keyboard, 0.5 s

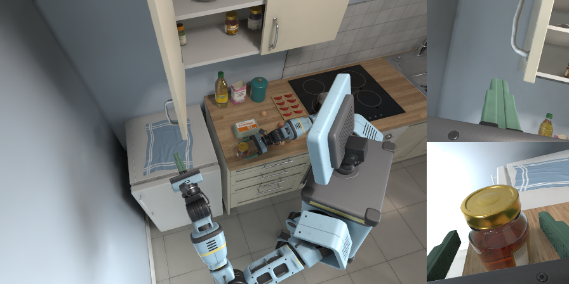R 114 1244 810, -93 24 -29, -30 0 95, 100. L -176 800 501, -37 -30 88, 92 0 39, 0. Camera 1298, -4 82 58, 100 5 0

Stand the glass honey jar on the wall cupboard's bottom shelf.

R> a12 f3 s4
